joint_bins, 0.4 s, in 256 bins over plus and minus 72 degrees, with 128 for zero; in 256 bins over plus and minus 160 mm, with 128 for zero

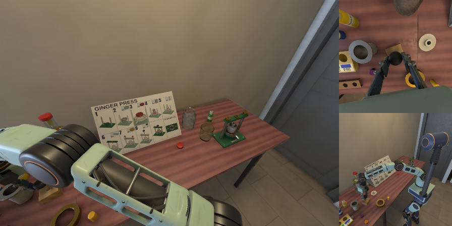R joints -59 57 9 50 -13 70 48, 368 598 1025, 11 3 -99, 32 -95 1, 42. Torso joints 424. Base. Camera 5 115 1574, 78 -19 -60, -24 -97 0

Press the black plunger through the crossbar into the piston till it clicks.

128 125 128 122 129 137 126 57 128 128 128 128
